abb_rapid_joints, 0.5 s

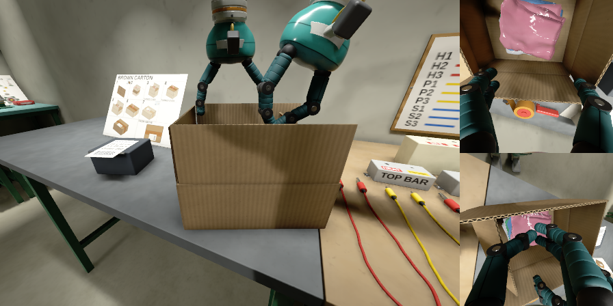R joints 107 58 -92 100 120 -60 -36, 456 -62 194, -7 38 -92, -1 93 38, 0, tips 0 -8 144, 12 5 146, -12 4 146. L joints 112 31 -92 67 106 -76 -32, 568 7 195, 11 -4 -99, -3 100 -4, 124, tips 0 71 145, 12 -70 146, -12 -70 147. Torso joints 474. Base. Head 2 25. Camera 200 2 258, 90 3 -43, 3 -100 0
T_ROB_R: MoveAbsJ [107.1,58.1,-92.0,100.3,119.6,-59.7,-35.7], vmax, fine, tool0;
T_ROB_R: g_MoveTo 0.0;
T_ROB_R: Set_thumb [0.0,-7.5,143.5];
T_ROB_R: Set_index [11.5,5.1,146.4];
T_ROB_R: Set_middle [-11.5,4.3,145.9];
T_ROB_L: MoveAbsJ [111.9,31.0,-92.3,66.7,105.7,-75.6,-31.6], vmax, fine, tool0;
T_ROB_L: g_MoveTo 124.2;
T_ROB_L: Set_thumb [0.0,71.4,145.3];
T_ROB_L: Set_index [11.5,-69.9,146.1];
T_ROB_L: Set_middle [-11.5,-69.9,146.7];
Set_torso [474.2];
Set_base [0.0,0.0,0.0];
Set_head [1.6,25.4];

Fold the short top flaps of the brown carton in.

T_ROB_R: MoveAbsJ [107.9,61.0,-93.8,109.4,116.6,-55.6,-30.2], vmax, fine, tool0;
T_ROB_R: Set_thumb [0.0,2.2,138.3];
T_ROB_R: Set_index [11.5,-2.7,141.7];
T_ROB_R: Set_middle [-11.5,-4.2,142.2];
T_ROB_L: MoveAbsJ [109.8,25.4,-91.3,52.8,105.6,-77.2,-40.0], vmax, fine, tool0;
T_ROB_L: g_MoveTo 123.9;
T_ROB_L: Set_thumb [0.0,70.9,145.9];
T_ROB_L: Set_index [11.5,-70.0,146.1];
T_ROB_L: Set_middle [-11.5,-70.0,146.7];
Set_base [0.1,-0.3,0.0];
